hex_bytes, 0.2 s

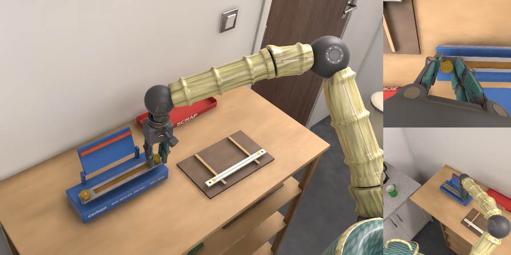R -25 950 877, -1 100 1, -91 -1 -40, 31. Base. Camera 1054, 6 68 73, 100 -9 0

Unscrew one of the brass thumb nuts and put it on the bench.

8008008007F78062CBD7D800800800
